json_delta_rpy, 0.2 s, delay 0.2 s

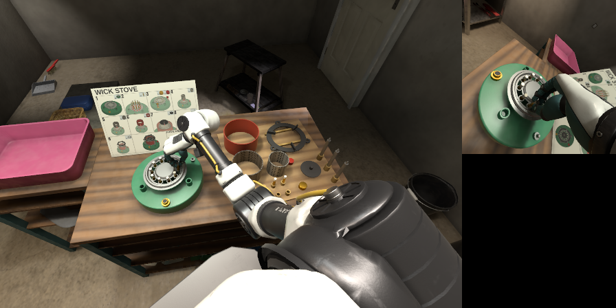R 537 -183 135, 6 7 -100, 55 83 9, 1, tips 15 37 124, 23 54 126, 7 52 125, -10 42 56, -22 41 51. Base. Head -39 52. Camera 51 -51 775, 48 -39 -79, -62 -78 0

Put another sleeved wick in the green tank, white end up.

{"arm": {"position": {"x": 0.0, "y": 0.2, "z": -5.1}, "index": {"index_x": 0.5, "index_y": 1.1, "index_z": 0.3}, "ring": {"ring_x": -0.5, "ring_y": 0.9, "ring_z": 0.1}}}
